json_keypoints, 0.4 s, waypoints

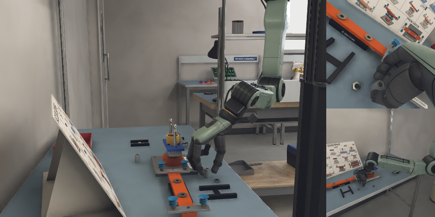R 373 403 31, 0 0 -100, 98 21 0, 22, tips 20 35 148, 31 76 150, 8 77 149, -13 48 80. Base. Camera 425 1383 389, 9 -98 -17, -100 -9 -1
{"arm": {"points": [373.3, 402.8, 151.2, 352.4, 398.6, 31.3, 393.6, 407.6, 31.2], "thumb": [19.9, 35.4, 148.5], "index": [30.8, 75.8, 150.0], "middle": [8.0, 77.4, 149.4], "ring": [-13.3, 48.3, 79.6]}, "base": [0.0, 0.0, 0.000]}

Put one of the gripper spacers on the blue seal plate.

{"arm": {"points": [373.1, 402.7, 148.2, 358.5, 400.2, 28.2, 387.6, 406.5, 28.2], "thumb": [19.5, 41.2, 148.5], "index": [30.8, 67.5, 150.0], "middle": [8.0, 70.7, 149.4], "ring": [-13.2, 48.4, 80.0]}, "base": [0.1, 0.0, -0.001]}
